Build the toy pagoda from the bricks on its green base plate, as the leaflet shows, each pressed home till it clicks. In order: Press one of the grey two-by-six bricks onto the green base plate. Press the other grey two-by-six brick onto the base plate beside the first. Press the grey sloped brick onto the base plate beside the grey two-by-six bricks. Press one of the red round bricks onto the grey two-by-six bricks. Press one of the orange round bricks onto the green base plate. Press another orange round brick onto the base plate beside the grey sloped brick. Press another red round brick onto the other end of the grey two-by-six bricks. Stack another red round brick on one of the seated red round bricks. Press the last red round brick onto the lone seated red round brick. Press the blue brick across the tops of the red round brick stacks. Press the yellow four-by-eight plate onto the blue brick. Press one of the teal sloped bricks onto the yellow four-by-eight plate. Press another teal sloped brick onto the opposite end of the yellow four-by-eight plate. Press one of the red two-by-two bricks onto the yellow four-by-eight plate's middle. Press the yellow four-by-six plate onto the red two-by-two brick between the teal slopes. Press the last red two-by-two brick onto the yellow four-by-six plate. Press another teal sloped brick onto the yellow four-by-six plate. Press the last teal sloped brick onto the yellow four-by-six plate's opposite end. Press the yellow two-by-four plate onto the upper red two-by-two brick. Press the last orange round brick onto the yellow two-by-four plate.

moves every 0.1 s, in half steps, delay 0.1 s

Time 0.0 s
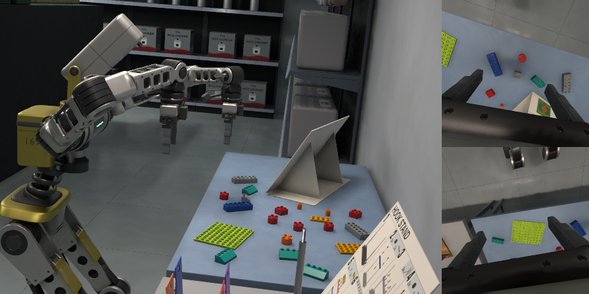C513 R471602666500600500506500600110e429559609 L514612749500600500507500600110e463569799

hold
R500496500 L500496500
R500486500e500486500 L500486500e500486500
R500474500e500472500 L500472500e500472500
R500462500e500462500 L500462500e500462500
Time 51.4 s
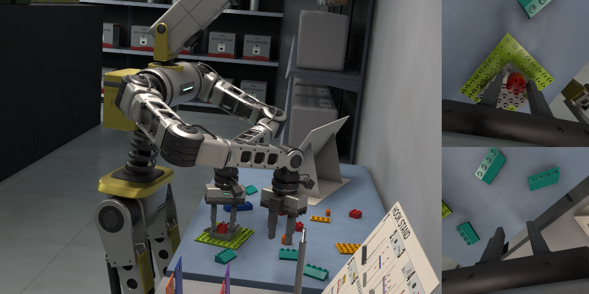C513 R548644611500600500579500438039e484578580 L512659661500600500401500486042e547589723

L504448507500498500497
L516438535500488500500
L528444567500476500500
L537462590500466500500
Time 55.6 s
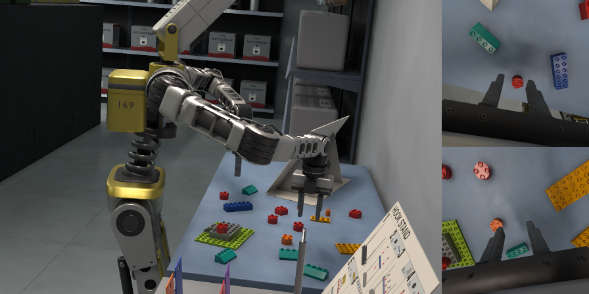C513 R574646669502600507594500466039e530582608 L526644760500600500494500400039e495573823

R507512626522514490500
R507510626524514489500
R509510624524514489500
R509510624522514488500
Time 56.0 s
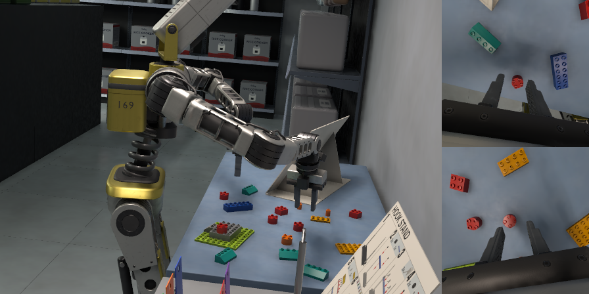C513 R576649697511597523590500456039e534588621 L525644760501600500494500400039e495573823

R511510624522514488500
R509510624522512488500
R510508620520512488500
R507508610516510490500
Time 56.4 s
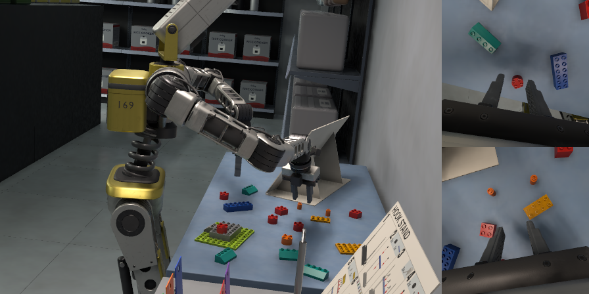C513 R578651724522591536585501448039e536594639 L526644760500600500494500400039e495573823

R507508595512508491500
R507506571509504494500
R504504545505502497500
R501502520
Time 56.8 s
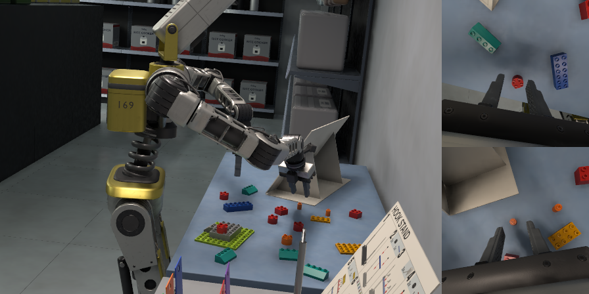C513 R579652740527587541583501444039e535596652 L526644760500600500494500400039e495573823

hold
hold
hold
hold
R503520505
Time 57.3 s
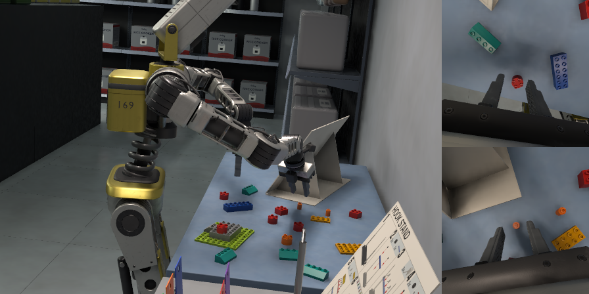C513 R579652741527587542583501444039e535596653 L525644760500600500494500400039e495573823

R505540509499500498500
R505546511
R505542511
R504534507
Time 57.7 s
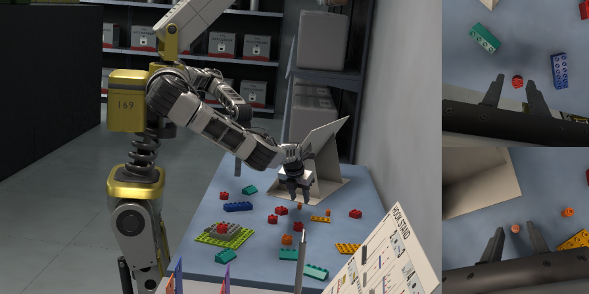C513 R580661743528587541583500444039e533599658 L525644760500600500494500400039e495573823

R501522504
R501510502
hold
hold
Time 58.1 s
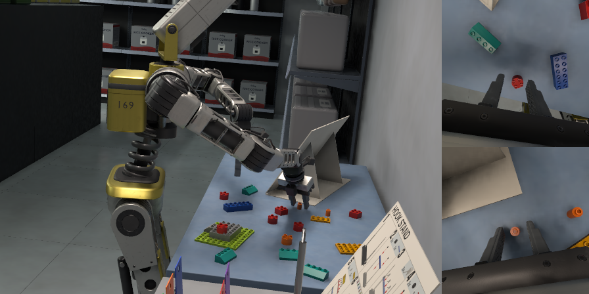C513 R580664744528587541583500444039e532600659 L525644760501600500494500400039e495573823

R500500500500500500461
hold
hold
hold
hold
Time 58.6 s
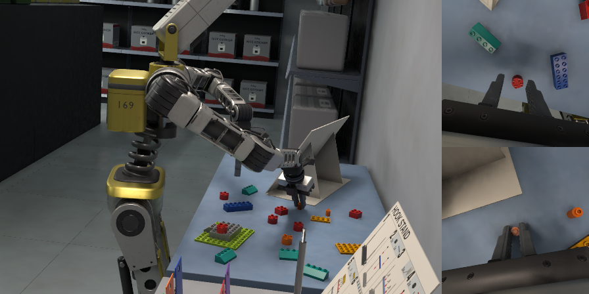C513 R580664744528587541583500444014e532600659 L525644760500600500494500400039e495573823

hold
R498474499
R489450491500498500500
R461448469500486500500
R430462447500474500500
